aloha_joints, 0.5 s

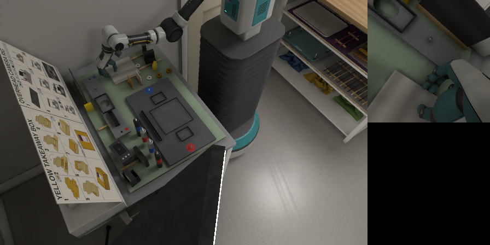R joints 43 8 68 5 -85 2, 608 -301 836, -24 2 -97, 97 -8 -24, 28, tips 15 26 124, 24 68 125, 7 69 125, -10 40 66, -21 40 59. Torso joints 328. Base. Camera 895 738 1948, -31 -42 -85, -80 60 -1
[0.749, 0.138, 1.182, 0.096, -1.480, 0.028, 0.29, 0.015, 0.026, 0.124, 0.024, 0.068, 0.125, 0.007, 0.069, 0.125, -0.010, 0.040, 0.066, -0.021, 0.040, 0.059, 0.328, 0.000, 0.000, 0.000]

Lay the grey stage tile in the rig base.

[0.740, 0.140, 1.202, 0.099, -1.497, 0.029, 0.25, 0.015, 0.026, 0.124, 0.024, 0.066, 0.125, 0.006, 0.065, 0.125, -0.010, 0.041, 0.066, -0.021, 0.040, 0.059, 0.328, 0.000, 0.000, 0.000]
